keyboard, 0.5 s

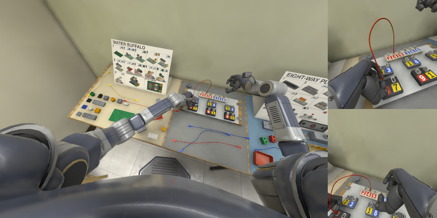R 367 524 450, -45 87 22, 34 -6 94, 18, tips 17 24 106, 17 70 107, 6 43 75, -10 40 67, -21 39 59. L 193 676 431, 47 88 -8, -25 5 -97, 0, tips 19 -35 107, 20 -55 108, 7 -45 62, -10 -43 56, -22 -42 51. Base. Camera 731, 0 87 49, 100 0 0

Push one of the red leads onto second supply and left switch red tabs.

L> a1 f7 s2 x1 thumb 2 -8 -6 index 2 7 -6
